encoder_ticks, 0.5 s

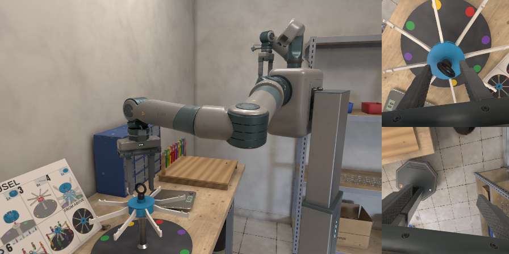R joints 134 67 -85 126 -46 114 -111, 337 -352 548, 0 0 -100, 0 -100 0, 128. L joints 111 112 -107 105 83 -94 149, 281 716 215, 0 0 -100, 42 91 0, 56. Torso joints 894. Base. Camera -336 1221 571, 62 -76 -19, -78 -63 0
3573,2814,1084,3479,1523,3350,789,128,3313,3325,829,3245,2993,973,3745,56,894,0,0,2048

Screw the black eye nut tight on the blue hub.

3573,2814,1084,3478,1523,3351,789,128,3326,3326,823,3244,2991,966,3943,56,894,0,0,2048
